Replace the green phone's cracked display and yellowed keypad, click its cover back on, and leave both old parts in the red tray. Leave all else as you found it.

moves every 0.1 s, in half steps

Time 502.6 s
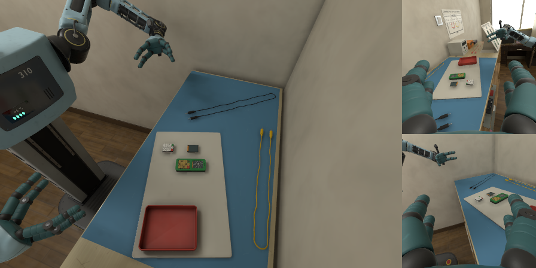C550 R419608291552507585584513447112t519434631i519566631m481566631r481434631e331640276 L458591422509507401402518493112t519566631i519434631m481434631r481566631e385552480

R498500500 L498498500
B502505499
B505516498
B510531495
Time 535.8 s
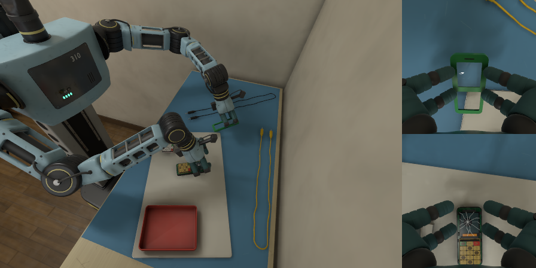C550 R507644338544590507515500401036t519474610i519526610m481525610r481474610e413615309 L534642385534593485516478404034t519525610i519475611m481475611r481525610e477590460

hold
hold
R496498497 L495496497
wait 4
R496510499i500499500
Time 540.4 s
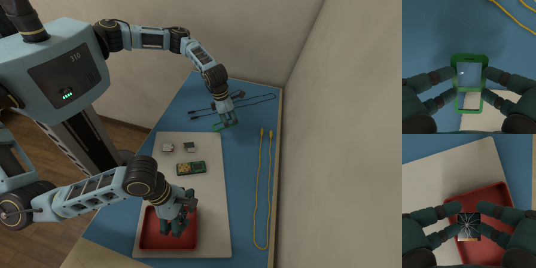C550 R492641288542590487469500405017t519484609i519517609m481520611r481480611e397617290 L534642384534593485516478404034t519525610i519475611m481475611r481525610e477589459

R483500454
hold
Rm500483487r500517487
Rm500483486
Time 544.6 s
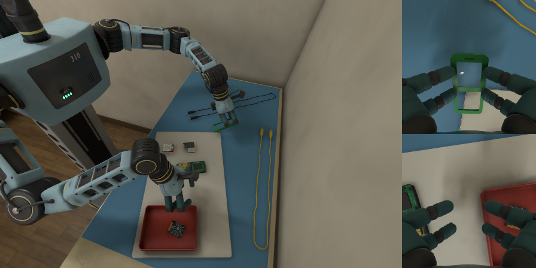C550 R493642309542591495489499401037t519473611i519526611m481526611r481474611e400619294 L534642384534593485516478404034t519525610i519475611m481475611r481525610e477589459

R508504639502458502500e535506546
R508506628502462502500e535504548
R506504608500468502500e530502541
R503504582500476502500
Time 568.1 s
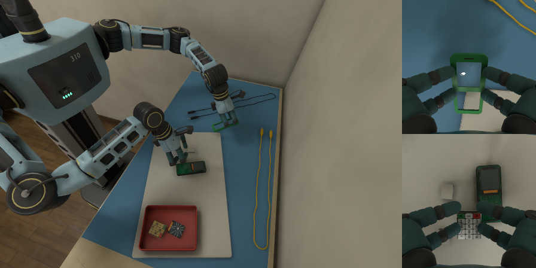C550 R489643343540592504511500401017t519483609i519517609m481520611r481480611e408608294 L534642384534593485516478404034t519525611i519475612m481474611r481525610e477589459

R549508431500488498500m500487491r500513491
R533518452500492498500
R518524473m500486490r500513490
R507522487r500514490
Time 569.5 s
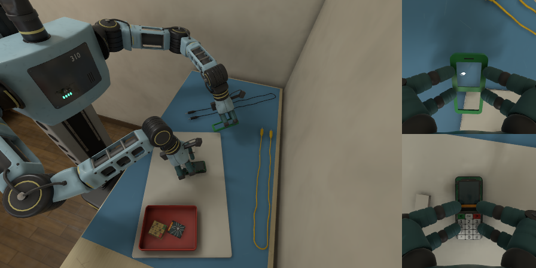C550 R494647336540592506516500401017t519483609i519517609m481520610r481480610e407608293 L534642384534593485516478404034t519525611i519475612m481474611r481525610e477589459

R498508500m500481485r500519485 Li500527478m500527479r500474477
R498508500m500481484
R498508500r500520484
R498506500m500480483
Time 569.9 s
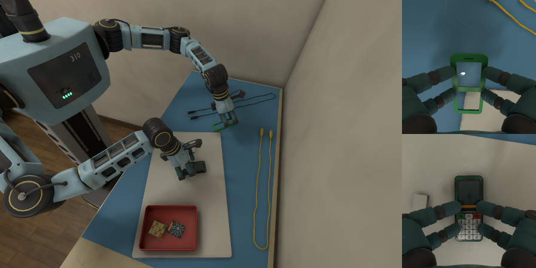C550 R494648336540591506516500401017t519483609i519517609m481520610r481480610e407608293 L534642384534593485516478404034t519525611i519475612m481475611r481525610e477589459

R498506500t500494500i500507500m500485485r500515485
Rt500489503i500512504m500489491r500511491
Rm500491492r500509492
Rm500492494r500508494
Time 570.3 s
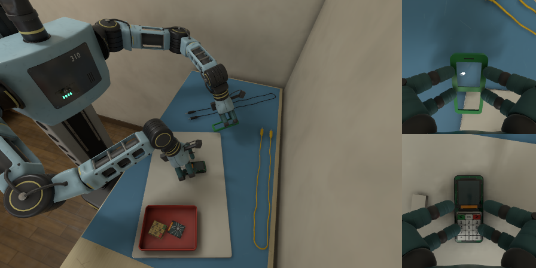C550 R494649336540591506516500401037t519473612i519527612m481520609r481480609e407609293 L534642384534593485516478404034t519525611i519475612m481475611r481525610e477589459

Rm500493495r500507495
Rm500495496r500505496
Rm500496498r500504498
Rm500498499r500503499
Rm500499500r500501500
Rm500501501r500500501
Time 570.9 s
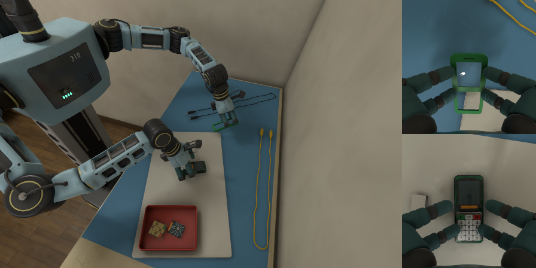C550 R494649336540591506516500401040t519472612i519528613m481520608r481480609e407609293 L534642384534593485516478404034t519525611i519475612m481475611r481525610e477589459

R498498500m500502502r500498502
Rm500504502r500496502
Rm500507503r500493503
hold
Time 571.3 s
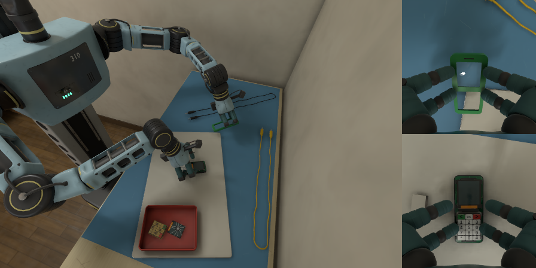C550 R494649336540592506516500401040t519472612i519528613m481523611r481477611e407609293 L534642384534593485516478404034t519525611i519475612m481475611r481525610e477589459

Rm500505502r500495502
hold
hold
hold
R494480499t500497502i500502502m500502502r500498502
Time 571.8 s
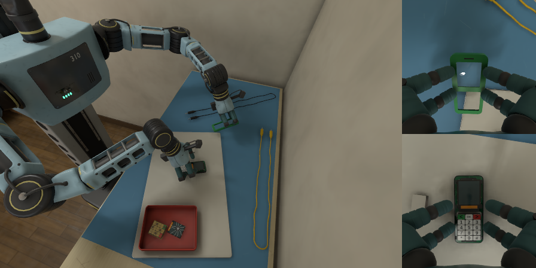C550 R494649336540592506516500401040t519472612i519528613m481528613r481472613e407609293 L534642384534593485516478404034t519525611i519475612m481475611r481525610e477589459

R491462496 L495498497t500483491r500474478
R477450485494490501500i500502501r500498501 L485498483501500504500
R461448473485480501500 L471496463505500507500
R441456457479470504500 L451496433509502514500
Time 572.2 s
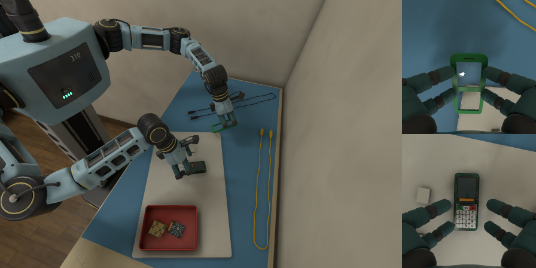C550 R491642334540592505521496402044t519470614i519530614m481530614r481470614e406606291 L532642381531594485516480403034t519525611i519475612m481475611r481525610e478589458

R425462448474464507500 L432496406512502521500
R415472439472460506500 L417496387515504526500
R409480436470458506500 L411496377517504528500
R409488436471458504500 L408498375517504526500
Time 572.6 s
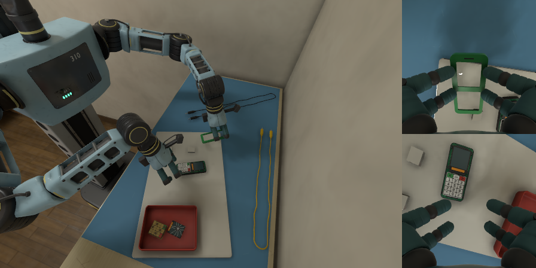C550 R479638324537593499540483410044t519470614i519530614m481530614r481470614e399602282 L520642365519598492517489402034t519525611i519475612m481475611r481525610e480589443

R415492439473460503500 L406500372514502523500
R427498450477468501500 L406502374512502521500
R441500461481476502500 L407504377510502520500
R462502476487484501500 L418508393510502519500
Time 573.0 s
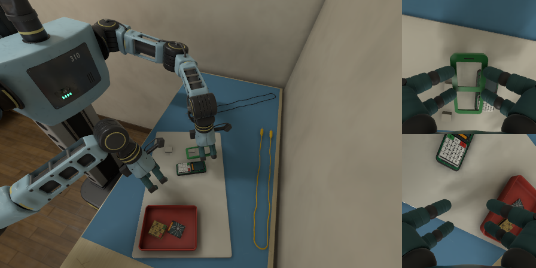C550 R468637317538592494555473421044t519470614i519530614m481530614r481470614e388600275 L506643346507600499517498401034t519525611i519475612m481475611r481525610e477589421

R478500487 L432514414509502516500
L455524444
L474530470
L488526489
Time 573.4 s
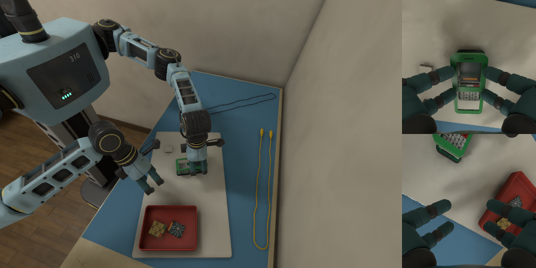C550 R467638315538592494557472423044t519470614i519530614m481530614r481470614e386599274 L499646337501600503516503401034t519525611i519475612m481475611r481525610e471589407

hold
hold
hold
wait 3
R501498504 L499500504
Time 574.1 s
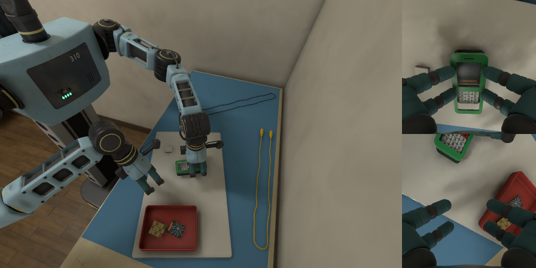C550 R467638315537593494557472423044t519470614i519530614m481530614r481470614e386599274 L499648336501600503516502401034t519525611i519475612m481475611r481525610e471590407

hold
L501500506
R499500504 L499498504
L499498504
hold
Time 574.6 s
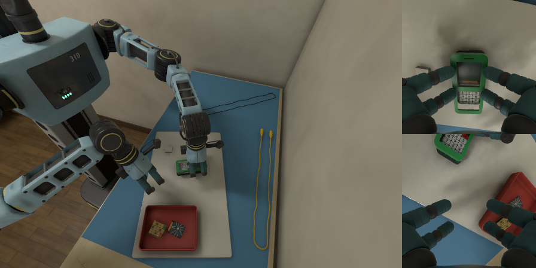C550 R467638316537593494557472423044t519470614i519530614m481530614r481470614e386599274 L499648337501600503516502401034t519525611i519475612m481475611r481525610e471590407

hold
L498502502
L498506502500502498500
L496512501
L498514502i500527477m500527478r500474479
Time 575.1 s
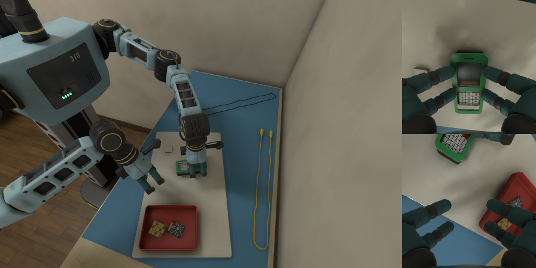C550 R467638316537593494557472423044t519470614i519530614m481530614r481470614e386599274 L499649336502600503515502401034t519525611i519475612m481475611r481525610e471590407

L498516502
L498516502
L498518502
L498518502
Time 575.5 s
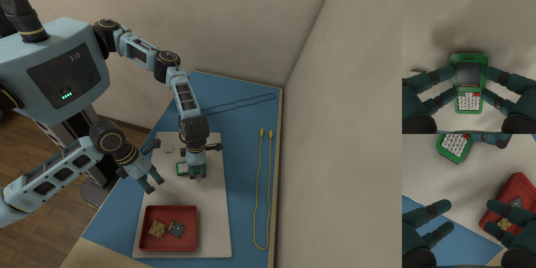C550 R467638316537592494557472423044t519470614i519530614m481530614r481470614e386599274 L499651336502600503515502401034t519525611i519475611m481475611r481525610e470591406

L498522502
L500526502
L500528502t500482487i500527479m500527480r500474481
L500524502
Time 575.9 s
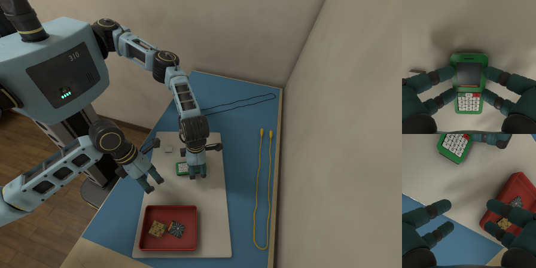C550 R466637316538592493557471423044t519470614i519530614m481530614r481470614e386599274 L499651336502600502515502401034t519525611i519475611m481475611r481525610e470591406

L500516502
L500508502
L500498502
L499490504
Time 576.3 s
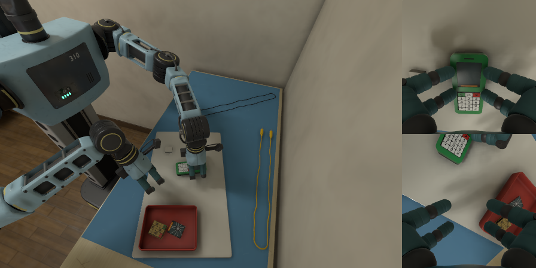C550 R467638316537593494557472423044t519470614i519530614m481530614r481470614e386599274 L499651336501600503515503401034t519525611i519475611m481475611r481525610e470591406

L499488504
hold
L497490504500500500500
hold
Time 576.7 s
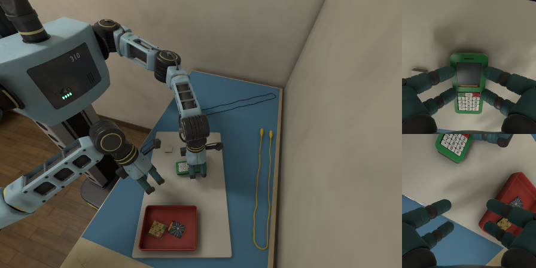C550 R467638316537593494557472423044t519470614i519530614m481530614r481470614e386599274 L499650336502600503515503401034t519525610i519475611m481475611r481525610e471591407

hold
hold
L498504502
L498508502t500486492i500522486m500522486r500479487
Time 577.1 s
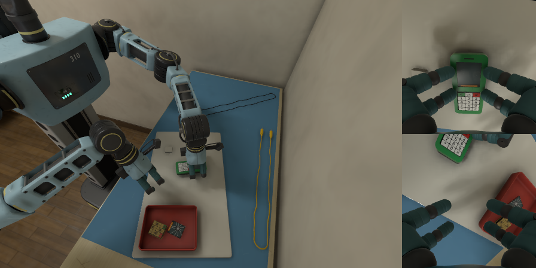C550 R467638316537593494557472423044t519470614i519530614m481530614r481470614e386599274 L499650336501600503515503401034t519525611i519475611m481475611r481525610e470591406

L497508504t500495497i500508496m500508496r500492496
L499506504t500501501i500499501m500499501r500501501
Lt500502502i500497503m500497503r500502502
Lt500505505i500493506m500493506r500504504
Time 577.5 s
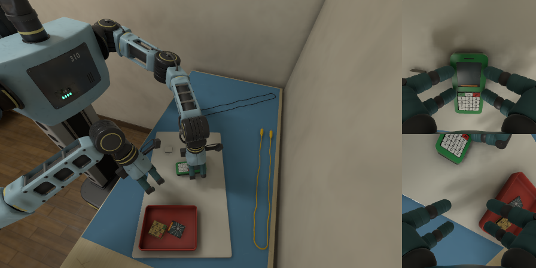C550 R467638316537593494557472423044t519470614i519530614m481530614r481470614e386599274 L499651336501600503515503401037t519526612i519473613m481474612r481526611e470591406

Lt500511508i500491506m500487509r500512509
Lt500512507m500486508r500514509
Lt500511506i500495502m500489506r500513508
L498496502t500502501m500499500r500505503
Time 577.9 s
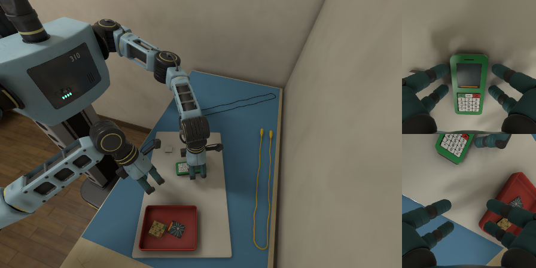C550 R467638316537593494557472423044t519470614i519530614m481530614r481470614e386599274 L499651336501600503515503401058t519539620i519465618m481460621r481539620e470591406

L497480504t500498499m500503498r500499499
L497464504t500500504i500494508m500499505r500501506
L494450507495500497500t500507511i500489513m500492511r500507511
L489444512488500491500
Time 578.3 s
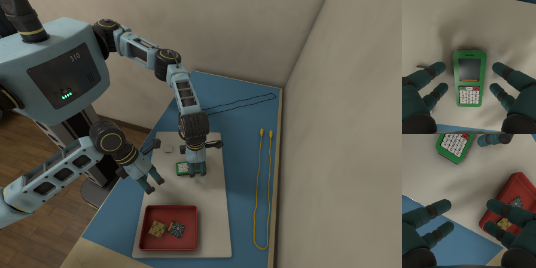C550 R467638316537593494557472423044t519470614i519530614m481530614r481470614e386599274 L499646336502600502515502401069t519542627i519457627m481457627r481543628e471590407

L486438520479500483500t500506507r500505506
L480438527472500478500t500502502
L477438532468500475500
L475442532468500475500
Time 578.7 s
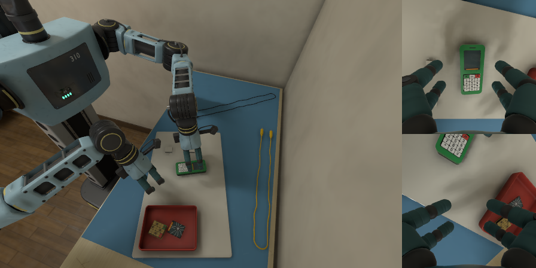C550 R467638316537593494557472423044t519470614i519530614m481530614r481470614e386599274 L497637340514598488514486402076t519546631i519453631m481454631r481546631e477588420

L478450526474500478500
L482462519479500483500
L487476512
hold
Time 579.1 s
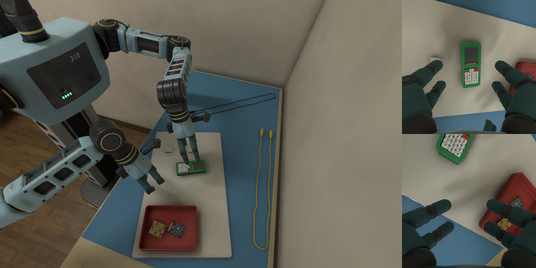C550 R467638316537593494557472423044t519470614i519530614m481530614r481470614e386599274 L494631342523595478512474404076t519546631i519453631m481454631r481546631e479587430

hold
hold
hold
hold
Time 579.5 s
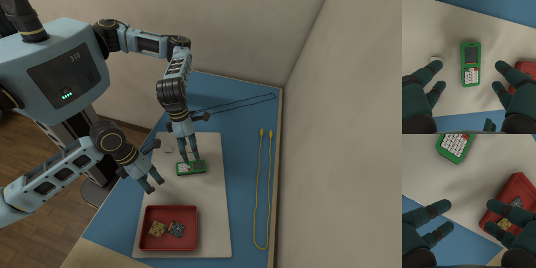C550 R467638316537593494557472423044t519470614i519530614m481530614r481470614e386599274 L494631342523595477512474404076t519546631i519453631m481454631r481546631e479587431

hold
hold
hold
hold
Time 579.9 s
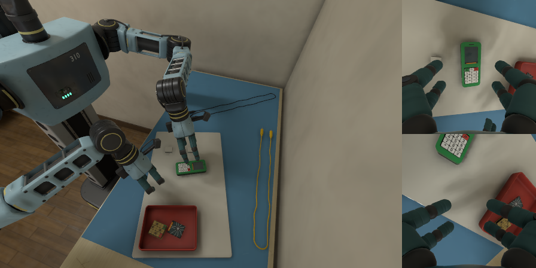C550 R467638316537593494557472423044t519470614i519530614m481530614r481470614e386599274 L494631342523595477512474404076t519546631i519453631m481454631r481546631e479587431

done
